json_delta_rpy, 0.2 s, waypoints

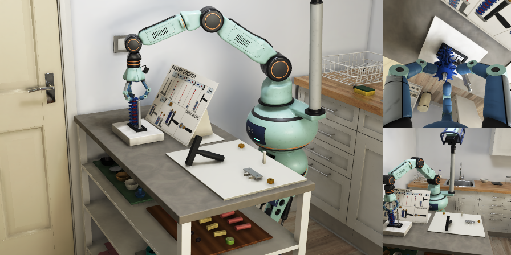R 593 -210 1024, 0 0 -100, 1 100 0, 40, tips 0 -29 132, 24 14 132, -24 14 132. Base. Camera 1498 1942 1717, -46 -82 -33, -88 48 1

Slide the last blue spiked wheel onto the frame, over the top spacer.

{"arm": {"position": {"x": 0.1, "y": 0.0, "z": 0.1}, "grip": 0.18, "thumb": {"thumb_x": 0.0, "thumb_y": 5.9, "thumb_z": -2.8}, "index": {"index_x": -9.0, "index_y": -5.0, "index_z": -4.0}, "middle": {"middle_x": 9.0, "middle_y": -5.0, "middle_z": -4.0}}}
